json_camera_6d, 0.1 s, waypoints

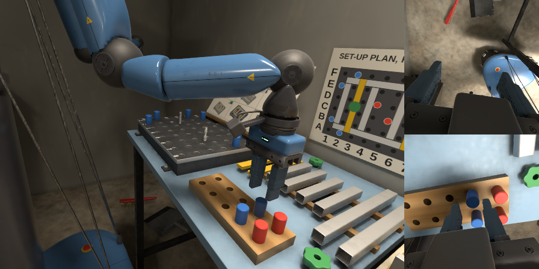R 125 106 444, -9 93 35, 51 34 -79, 36. L -366 -274 1230, -9 94 34, 55 33 -77, 94. Base. Camera 331, 9 -94 -34
{"right": {"position": [0.125, 0.106, 0.444], "rotation": [0.855, -0.106, 0.508, 0.511, 0.342, -0.789], "gripper": 0.036}, "left": {"position": [-0.366, -0.274, 1.230], "rotation": [0.830, -0.120, 0.544, 0.550, 0.334, -0.766], "gripper": 0.094}, "base": [0.000, 0.000, 0.000]}

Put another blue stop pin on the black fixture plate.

{"right": {"position": [0.125, 0.111, 0.445], "rotation": [0.856, -0.101, 0.507, 0.509, 0.337, -0.792], "gripper": 0.036}, "left": {"position": [-0.367, -0.274, 1.231], "rotation": [0.830, -0.120, 0.544, 0.550, 0.333, -0.766], "gripper": 0.094}, "base": [0.000, 0.000, 0.000]}
